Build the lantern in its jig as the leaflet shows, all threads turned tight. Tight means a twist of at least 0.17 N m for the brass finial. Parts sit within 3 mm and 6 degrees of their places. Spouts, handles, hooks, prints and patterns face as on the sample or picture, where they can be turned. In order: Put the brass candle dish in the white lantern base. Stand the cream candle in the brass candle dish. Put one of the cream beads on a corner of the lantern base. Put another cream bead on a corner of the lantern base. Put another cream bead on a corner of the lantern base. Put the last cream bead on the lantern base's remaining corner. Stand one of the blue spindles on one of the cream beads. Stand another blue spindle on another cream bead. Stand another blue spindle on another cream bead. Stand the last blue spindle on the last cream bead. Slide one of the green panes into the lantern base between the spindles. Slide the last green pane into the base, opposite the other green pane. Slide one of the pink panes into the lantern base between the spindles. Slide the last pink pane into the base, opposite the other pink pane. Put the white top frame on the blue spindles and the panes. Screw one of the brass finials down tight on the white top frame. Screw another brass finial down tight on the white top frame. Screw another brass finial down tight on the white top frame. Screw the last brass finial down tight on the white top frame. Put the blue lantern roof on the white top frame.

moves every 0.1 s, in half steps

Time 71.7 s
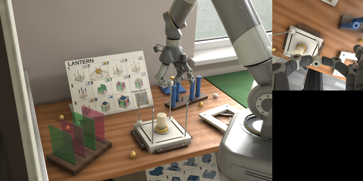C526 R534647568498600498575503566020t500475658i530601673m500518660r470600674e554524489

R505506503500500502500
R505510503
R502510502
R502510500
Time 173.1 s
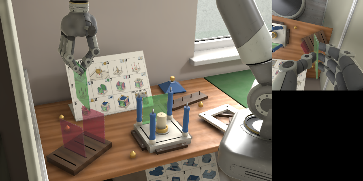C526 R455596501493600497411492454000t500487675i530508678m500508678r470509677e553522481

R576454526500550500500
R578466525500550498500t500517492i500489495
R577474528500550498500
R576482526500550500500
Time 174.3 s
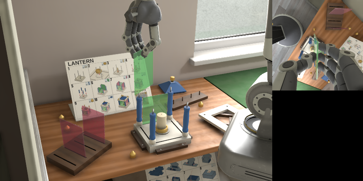C526 R505592519492600506423491563000t500487675i530507678m500508678r470509677e593510464

R576528526502550500500
R576536526502548500500
R574544526500548498500
R568558523500546498500
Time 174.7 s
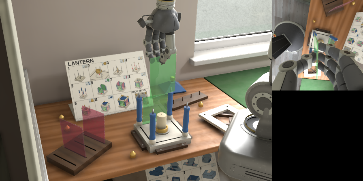C526 R522601525495600508452490587000t500487675i530507678m500508678r470509677e600510460

R557574521502538500500
R535582512502522500500
R511586502
R500586500
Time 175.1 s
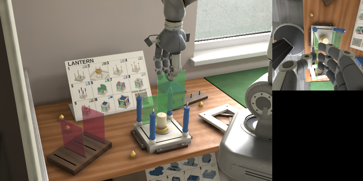C526 R528619527496600509464490593000t500487675i530507678m500508678r470509677e599510461

R500586500
R500586500i500488494m500490496
R498586500
R498582500
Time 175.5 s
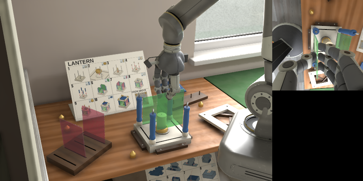C526 R528639527497600509464490593000t500487675i530507677m500508678r470510678e590510468

R500574498
R502554498
R500532500
R502514500
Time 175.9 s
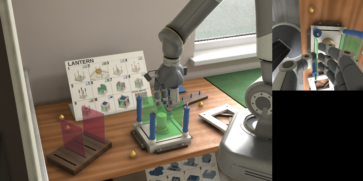C526 R528649527497600509464490593000t500487675i530507677m500508678r470510678e583511474

hold
hold
hold
hold
R498504500500504500500
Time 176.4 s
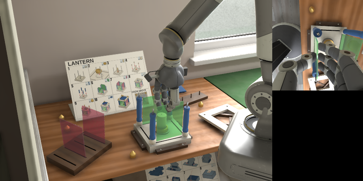C526 R528649527496599509464490593000t500487675i530507677m500508678r470510678e583511474

R498510502500508500500
R498514502500506500500
R500512502500504500500
R502508500
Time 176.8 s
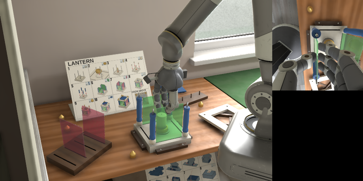C526 R528652527497599509468490594000t500487675i530507677m500508678r470510678e581512475

R500508500
hold
hold
hold
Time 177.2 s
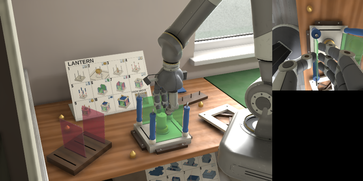C526 R528653527497599510468490594000t500487675i530507677m500508678r470510678e580512476

R502508498
R502518498500500502500
R502520498
R502516500
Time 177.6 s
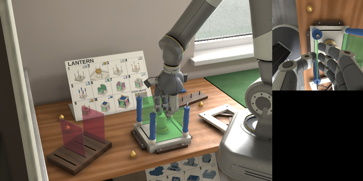C526 R528656527496599510468490594000t500487675i530507677m500508678r470510678e579512477

R500510500
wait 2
R500500500t500513494i500491496m500493497r500493497
Rt500504498i500497499m500497499r500498499
Rt500499500i500501500m500501500r500501500
Rt500498500i500502500m500502500r500502500
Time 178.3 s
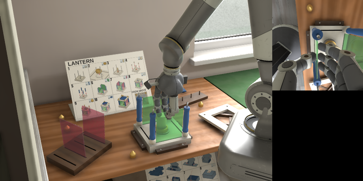C526 R528657527496599510468489594001t500485676i530508678m500509679r470511678e578513478

Rt500497500i500503500m500504500r500503500
Rt500496500i500504500m500504500r500504500
Rt500487500i500515500m500514500r500512500
Ri500516500m500514500r500513500
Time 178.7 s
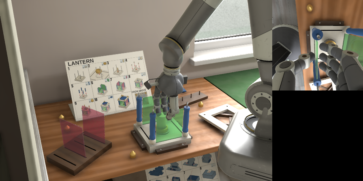C526 R528657527496599510468489594016t500478676i530516678m500517678r470518678e578513478

Rt500491500
hold
hold
R500488500
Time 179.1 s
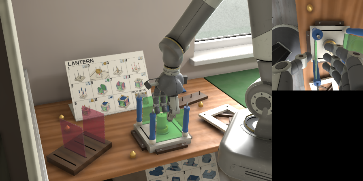C526 R528657527496599510468490594030t500472676i530526678m500526678r470526678e578513478

R500474500
R494452499500502500500
R480436502500508500500
R454434503500518498500
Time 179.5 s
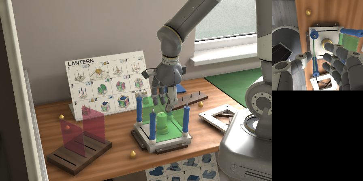C526 R525646527496599510473489596031t500472676i530526678m500526678r470526678e584511473

R427440504500526498500
R409454505498530498500
R405468504498534500500
R403478507498536500500
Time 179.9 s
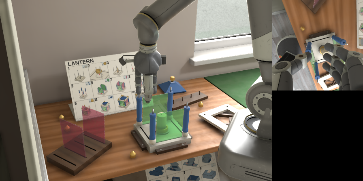C526 R506636528499600510496490599031t500472676i530526678m500526678r470526678e577513476

R402486507498536500500e437522535
R401496505500534500500e432526536
R403502507500534500500
R401510505498534502500
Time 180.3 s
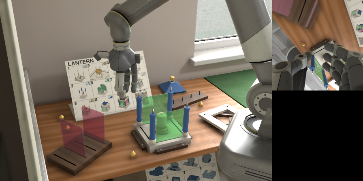C526 R487635529502600508520491598031t500472676i530526678m500526678r470526678e561518483

R403518505498534502500
R403528507500534502500
R407536506500534502500
R420544505500530502500
